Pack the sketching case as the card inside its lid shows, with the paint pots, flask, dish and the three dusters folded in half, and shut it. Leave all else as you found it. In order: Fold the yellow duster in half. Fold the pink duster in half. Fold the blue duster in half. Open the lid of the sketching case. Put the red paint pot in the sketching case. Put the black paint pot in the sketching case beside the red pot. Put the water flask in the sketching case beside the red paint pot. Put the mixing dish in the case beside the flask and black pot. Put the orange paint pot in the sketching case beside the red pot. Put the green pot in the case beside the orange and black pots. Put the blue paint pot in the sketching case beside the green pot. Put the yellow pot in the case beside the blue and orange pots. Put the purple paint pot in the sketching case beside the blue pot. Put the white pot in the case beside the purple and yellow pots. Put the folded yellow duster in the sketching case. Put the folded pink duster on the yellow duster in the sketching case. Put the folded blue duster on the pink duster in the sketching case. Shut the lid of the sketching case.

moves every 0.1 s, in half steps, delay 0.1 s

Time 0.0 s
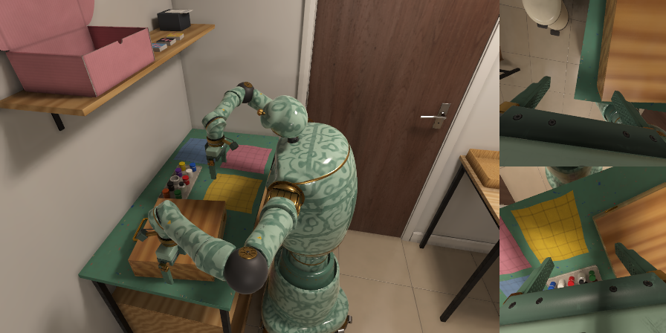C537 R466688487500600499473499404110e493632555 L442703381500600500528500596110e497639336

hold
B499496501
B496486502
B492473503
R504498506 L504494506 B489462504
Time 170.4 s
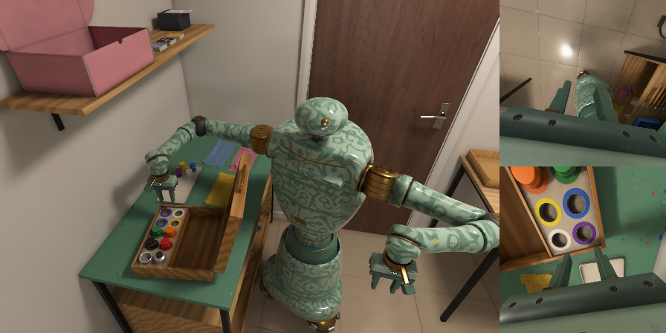C537 R408720477500600500401500512041e442665541 L596708364500600500404500528041e666663380

R512500581
R512500583
R512500583
R514500583
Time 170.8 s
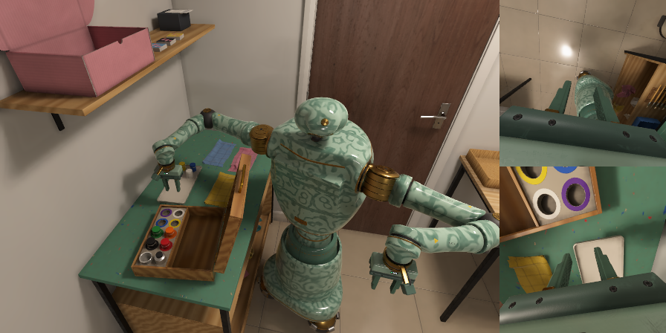C537 R410721494499600500401500512041e450662555 L596708364500600500404500528041e666663380

R514500581e547496547
R512500583
R512500583
R512500583
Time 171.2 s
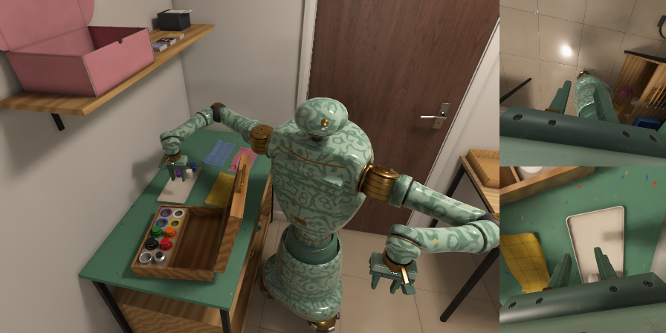C537 R412721512499600500401499512041e461661566 L596708364500600500404500528041e666663380

R512498581e548492533
R512500581e550496531
R512500583e548494527
R514500583e546492523
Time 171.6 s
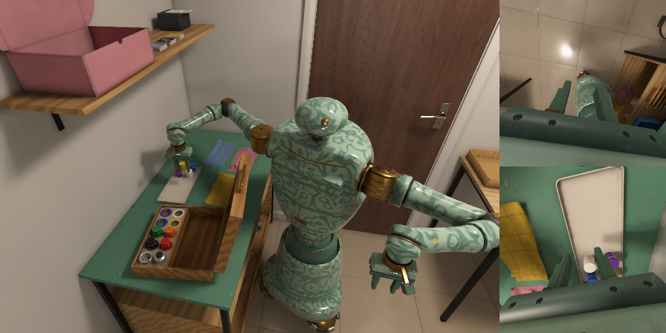C537 R415721530499600500401499512041e473659574 L596708364500600500404500528041e666663380

R514500581500502498500e543490519
R512500581e539492515
R509504578502500500503e535496514
R510518563
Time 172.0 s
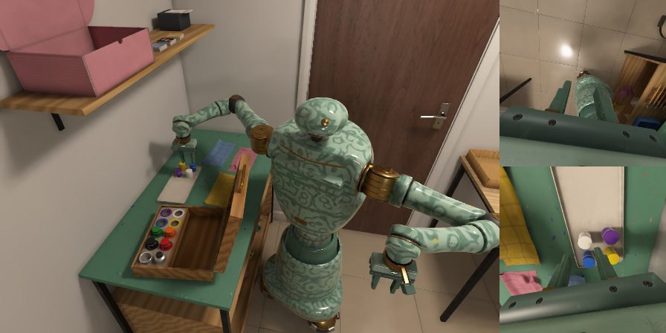C537 R417721548500600500401500513041e483657578 L596708364500600500404500528041e666663380

R509528547
R504524524
R500518506
R500522500
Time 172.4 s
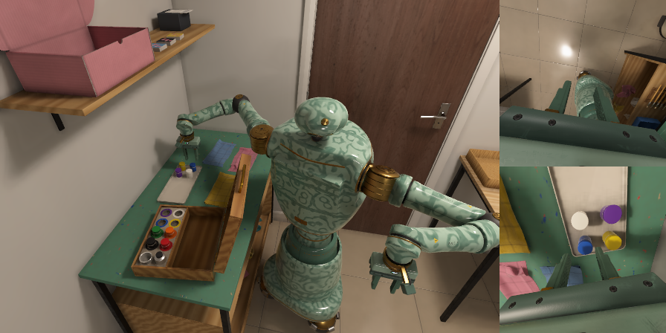C537 R419726559500600500401500512044e487658580 L596708364500600500404500528041e666663380

R500526500
R500528502
R500528502
R500528502
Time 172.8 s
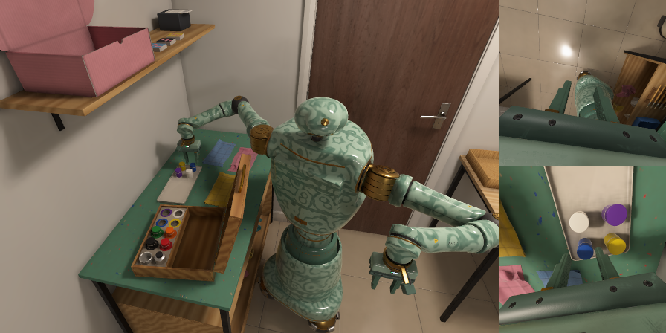C537 R419731559500600501401500512044e486660580 L596708364500600500404500528041e666663380

R500526502e500518500
R502520500
R502512500
hold
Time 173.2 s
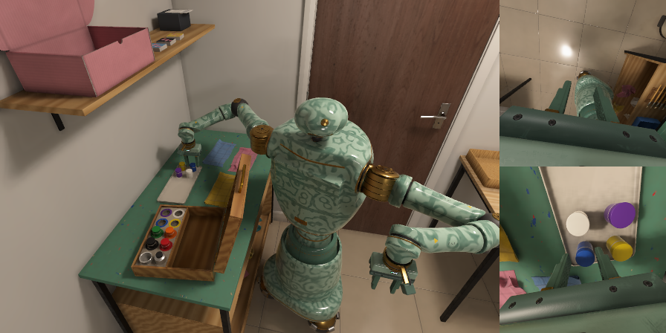C537 R419737559500600501401500513044e485663580 L596708364500600500404500528041e666663380

hold
R500500500500500500460
R500500500500500500460
R500500500500500500463
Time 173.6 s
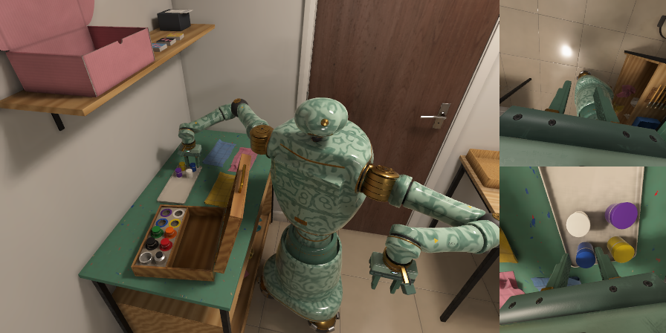C537 R419738559500600501401500512037e485663580 L596708364500600500404500528041e666663380

hold
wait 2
R500480502
R500458502498500500500
R500438500
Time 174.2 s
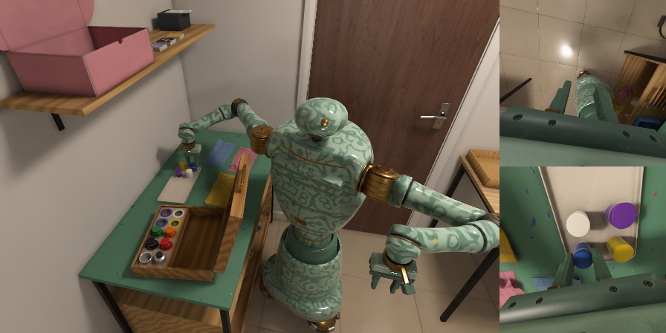C537 R418736559500600501401500512031e486662580 L596708364500600500404500528041e666663380

R500428498e508474501
R499430490e504478500
R496442478
R493466454
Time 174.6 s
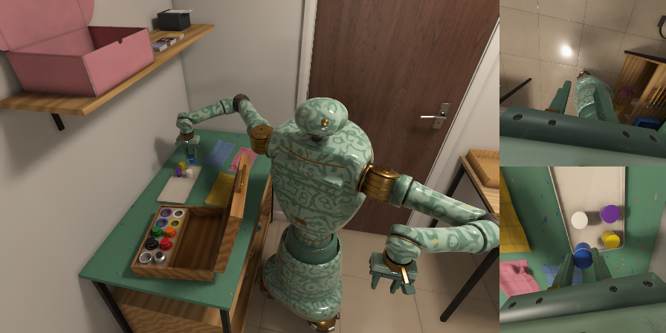C537 R419722558499600500401499512031e487657580 L596708364500600500404500528041e666663380

R489486433
R489496423
R488498421e459512485
R488498419e455516481
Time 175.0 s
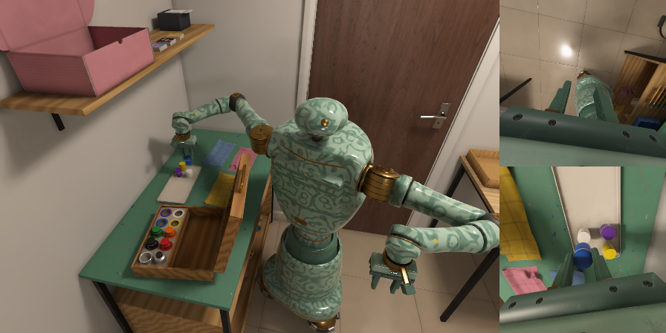C537 R417717545500600500401500512031e481655578 L596708364500600500404500528041e666663380

R488500421
R488500421
R488498419
R488498421
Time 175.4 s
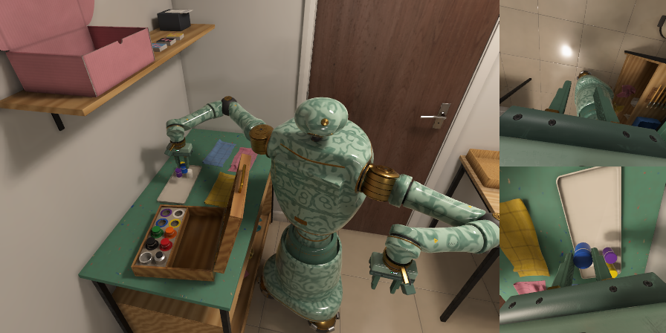C537 R414717528500600500401500512031e471657573 L596708364500600500404500528041e666663380

R488500421
R488500419e451518463
R488498421
R488498421
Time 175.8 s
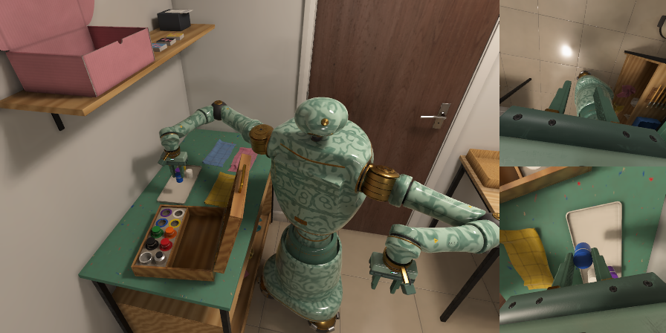C537 R412717510500600500401500512031e460660565 L596708364500600500404500528041e666663380

R488500421
R488500419500500502500
R488498421
R488498421
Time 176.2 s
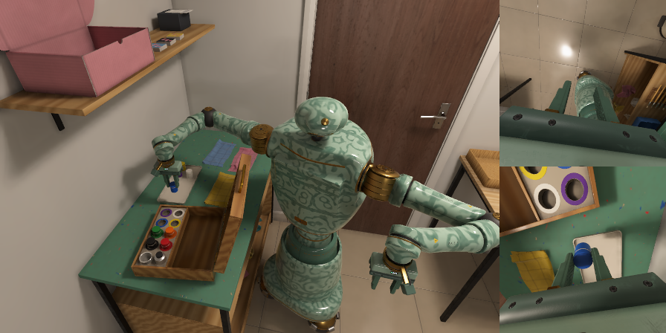C537 R409717492500600500401500512031e449662553 L596708364500600500404500528041e666662380

R486498421
R488498421
R488498419
R488498419
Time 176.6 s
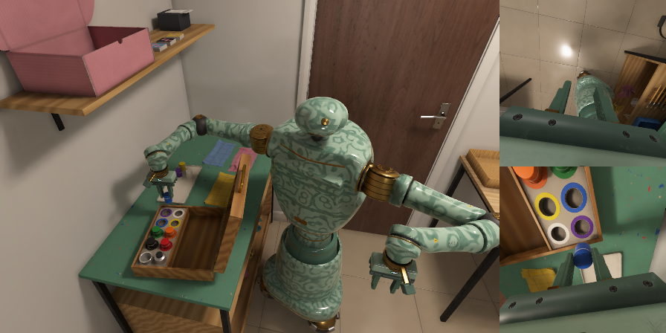C537 R407717475501600500401501512031e441665539 L596708364500600500404500528041e666662380

R488500421
R491510432
R492522446
R496530470
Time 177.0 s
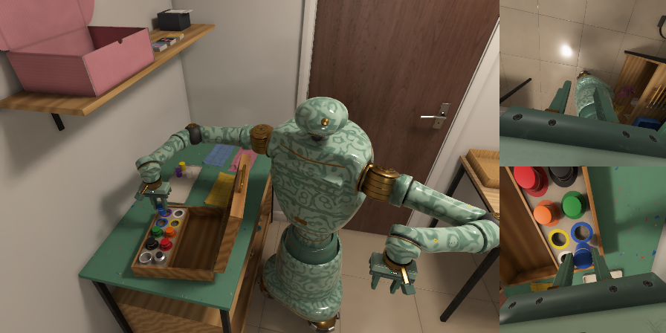C537 R405718458501600500401501513031e435667524 L596708364500600500404500528041e666662380

R499532492
R500520502
hold
hold
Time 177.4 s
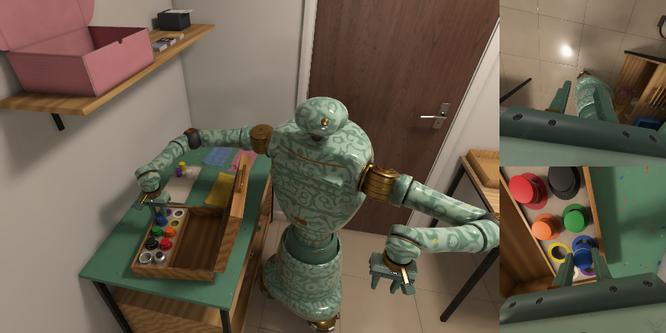C537 R404724454500600500401500513031e435670520 L596708364500600500404500528041e666662380

hold
R500500500
R500504500
R500508500500498502500
R500508500
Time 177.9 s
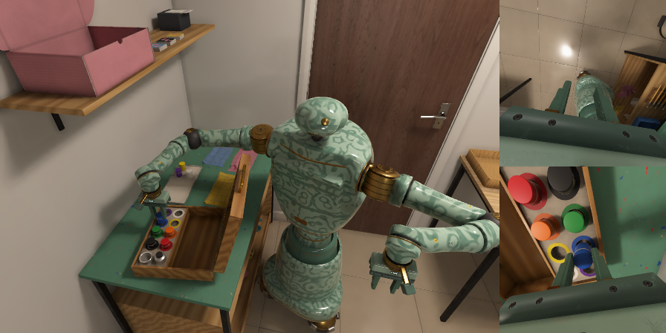C537 R404724454500600500401500513031e435670520 L596708364500600500404500528041e666662381

R500508500
R500508500
R500508500
R502508500
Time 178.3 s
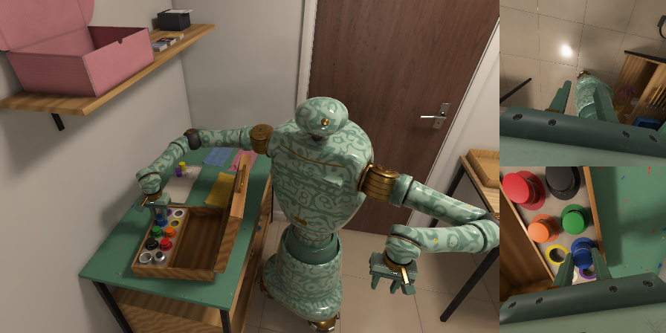C537 R404726454499600500401499512031e435671520 L596708364500600500404500528041e666662380

R502508502
R500508502
R500508502
R500508500
